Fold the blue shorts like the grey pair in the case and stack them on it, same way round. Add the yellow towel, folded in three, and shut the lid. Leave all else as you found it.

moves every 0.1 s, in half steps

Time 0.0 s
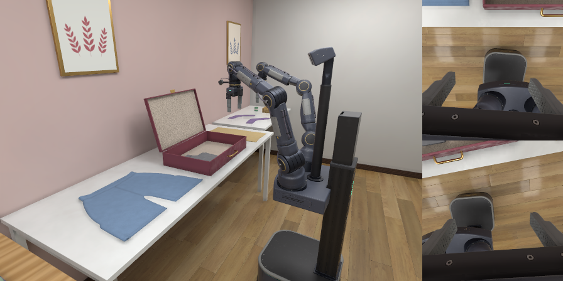C518 R588579703500600500556500583110e650553668 L533576609500600500556500583110e576550552

R501498499 L501498499
B501502500
B502506501
B505512501
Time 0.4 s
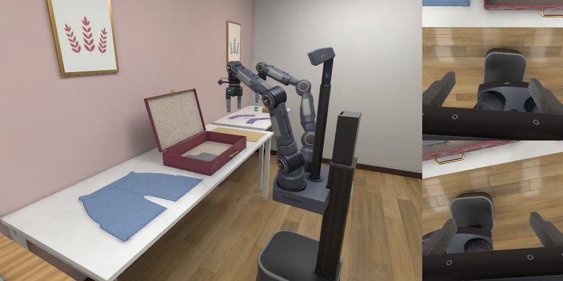C518 R587579702500600500556500583110e649553667 L532576609500600500556500583110e575550552

B508519501
B510525502
B512532503
B514536503
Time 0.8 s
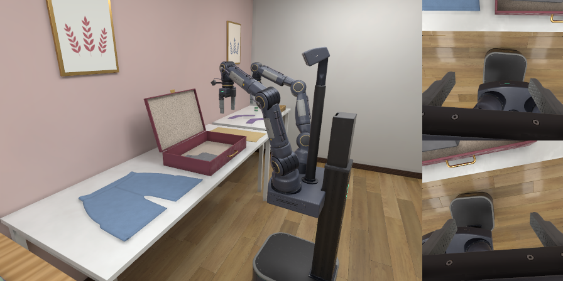C518 R575579694500600500555500583110e639553661 L521576600500600500555500583110e566550545

R501498496 L501500496 B516541503
B518547504
B520551504
B521555504
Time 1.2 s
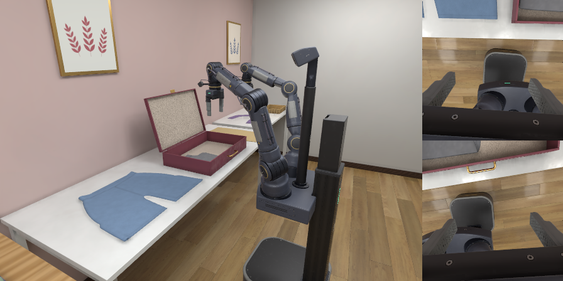C518 R556579681500600500554500584110e621553649 L503576586500600500554500584110e549550532

B523560505
B524562505
B525565505
B526566505
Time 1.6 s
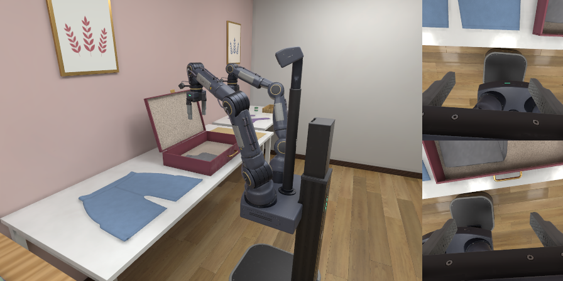C518 R530579663500600500553500585110e597553632 L479576567500600500553500585110e526550514

B526568506
B526568506
B527569506
B527569506
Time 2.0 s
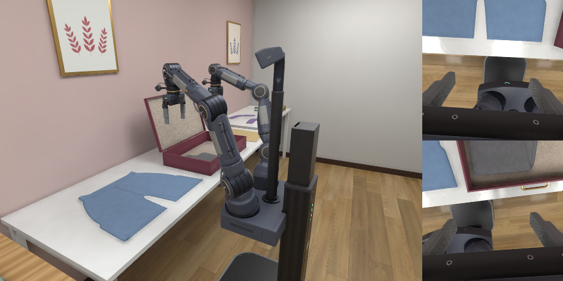C518 R503579642500600500552500586110e570553613 L453576546500600500552500586110e502550494

B526567505
B525565505
B524563505
B523560505
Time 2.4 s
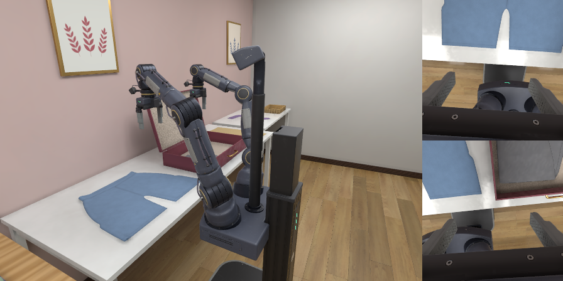C518 R478579623500600500550500586110e545553595 L429576526500600500550500586110e479550475

B523558505
B521553505
B518548504
B517543503
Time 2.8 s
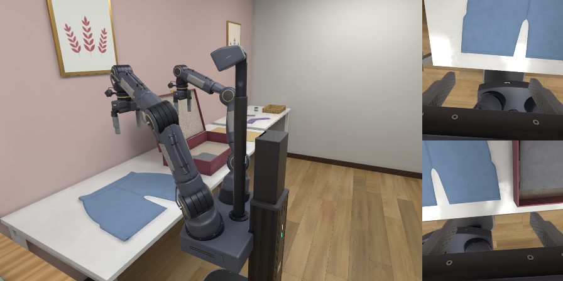C518 R458579607500600500549500587110e525553579 L410576510500600500549500587110e460550458

B515539503
B513533503
B511527502
B508521501
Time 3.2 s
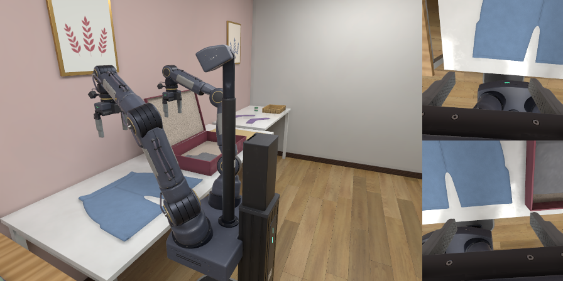C518 R445579598500600500548500587110e512553569 L399576499500600500549500587110e448550448

B506515501
B503509501
hold
hold
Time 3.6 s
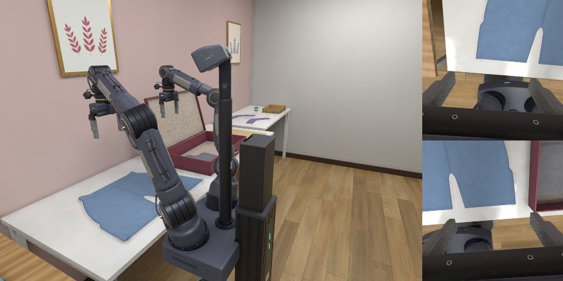C518 R443579595500600500548500588110e508553566 L396576497500600500548500588110e444550444

hold
hold
hold
hold
hold
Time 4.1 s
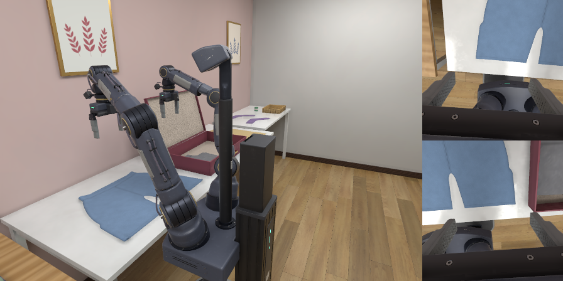C518 R443579595500600500548500588110e508553566 L396576497500600500548500588110e444550445

R496512479500500500460 L486504497501500501460
R491528456500500500460 L468508495503500506460
R485536442500500500460 L452512491504500507460
R483540433500500500460 L445514489506500509500
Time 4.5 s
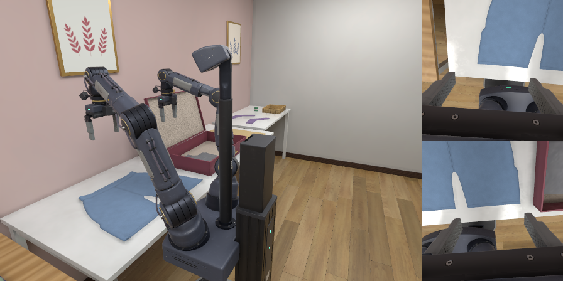C518 R441583590500600500548500588093e511552565 L392577497498600501548500587110e443551445

R480546425500500500460 L438516491507500510500
R480550419501500501473 L432516491505500511460
R480552416 L431516489505500511462
R479556412 L428518489505500511500
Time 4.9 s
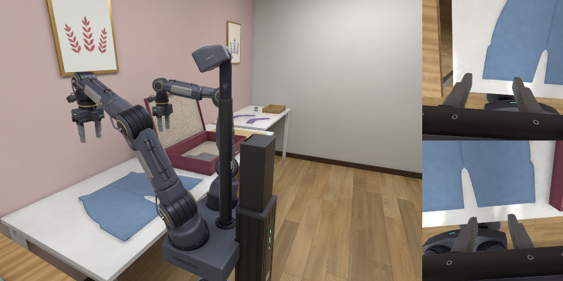C518 R436595571500600501549499587044e513551563 L376581495490599506549500587053e439552446

R476558412 L427518490505500511500
R476558412 L428518492507500513500
R477558411 L431520495507500513500
R479556412 L435520496505500511500
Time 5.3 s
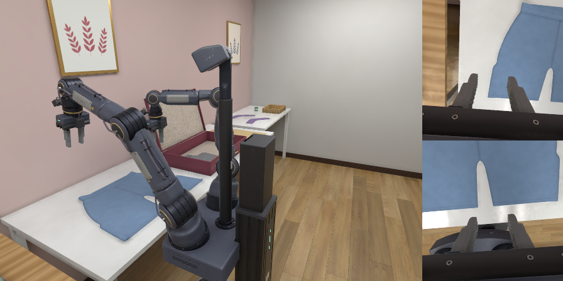C518 R431608552500600501549499587044e509551561 L360586493482598510549500587043e434554448

R479556415 L441520499505500511500
R477556419 L446520502507500510500
R478554423 L455518505507500510500
R480552428 L462518509504500510500
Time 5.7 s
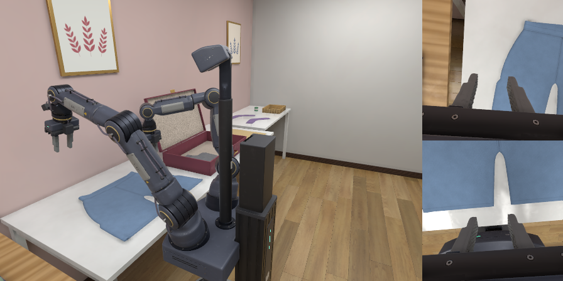C518 R426621535500600501549499587044e500551557 L347591493475596514549500587043e429557450

R481548435 L472520514503500509500
R482548439 L476520515504498507500
R482550439 L479522518504500507500
R482550439499500501500 L480524520504500507500
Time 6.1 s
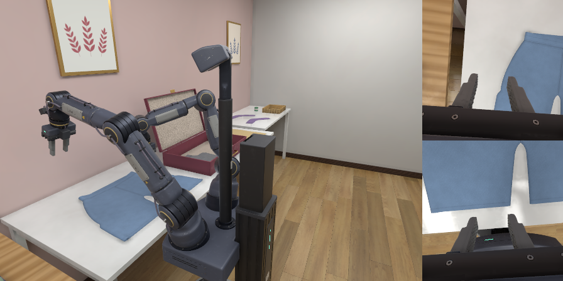C518 R422632521500600501549499587044e490553552 L341595496470594516548500587043e427558451

R482550439 L484524521504500507500
R482550439 L484524521504500507500
R482550442 L486524522504500507500
R481550443 L486526522503500506500
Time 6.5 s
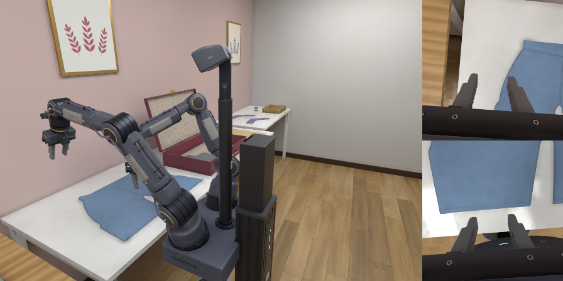C518 R418643508500600500549499587044e480556545 L337601501466592519548500587043e425559452

R482550442 L487526524503500506500
R484548443 L488528522503500506500
R484548446 L491526523504500507500
R484546449 L491524523504500507500
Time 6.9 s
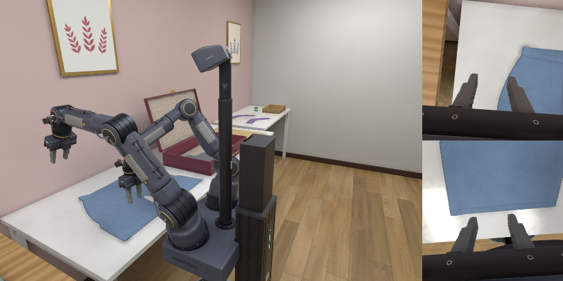C518 R414654495500600500549499587044e471561536 L334608505462590521548500587043e424560454

R485542453 L493522521503500506500
R487540455 L494522520501500504500
R488538456 L494520520501500504500
R489534460 L495518518504500504500
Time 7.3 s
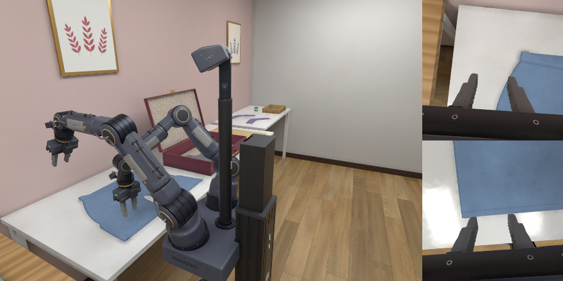C518 R410663485500600500549499587044e464567528 L331613510459588522548500588043e423561456

R491532465 L497518517
R491528470 L497516514501500504500
R493522476 L497512511
R496516482 L498508510
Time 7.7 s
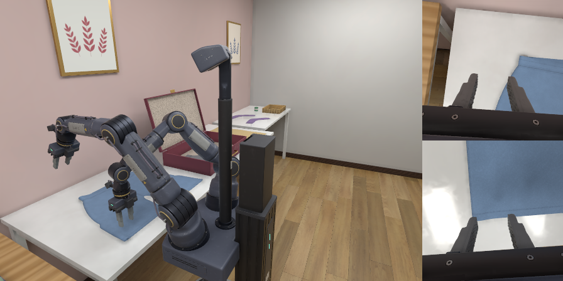C518 R408669478500600500549500587044e459572523 L330617513457587524548500588043e422561457

R500508489 L500504506501500501500
R501502496
hold
hold
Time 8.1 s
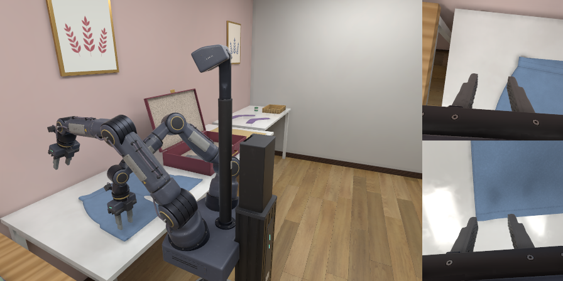C518 R407671477500600500549500587044e459573521 L330617513456587524548500588043e422562457

hold
hold
L504496501
R503496503 L507494502
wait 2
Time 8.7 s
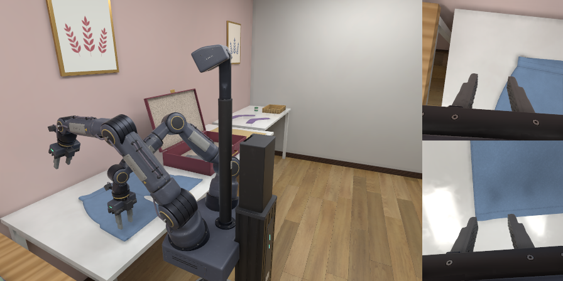C518 R408670477500600500549500587044e459572522 L330617513456587524548500588043e422561457

hold
R503512500
R503524500 L501498501
R503534500
